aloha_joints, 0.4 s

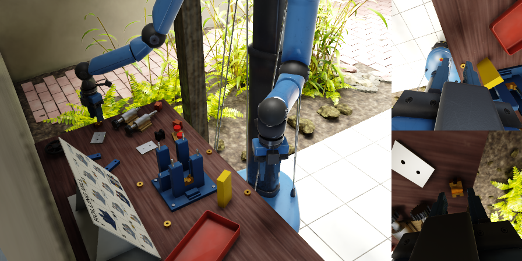R joints 45 23 53 0 -75 -41, 415 -548 849, 0 0 -100, -7 -100 0, 40. L joints 15 6 100 0 -106 25, 458 317 981, 0 0 -100, 64 -77 0, 30. Torso joints 845. Base. Camera 1221 696 1778, -61 -52 -60, -60 79 -7
[0.263, 0.104, 1.748, 0.002, -1.847, 0.434, 0.32, 0.781, 0.396, 0.921, 0.002, -1.317, -0.710, 0.43, 0.845, 0.000, 0.000, 0.000]

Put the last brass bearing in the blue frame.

[0.264, 0.104, 1.748, 0.002, -1.847, 0.433, 0.32, 0.783, 0.433, 0.785, 0.005, -1.216, -0.709, 0.43, 0.845, 0.000, 0.000, 0.000]
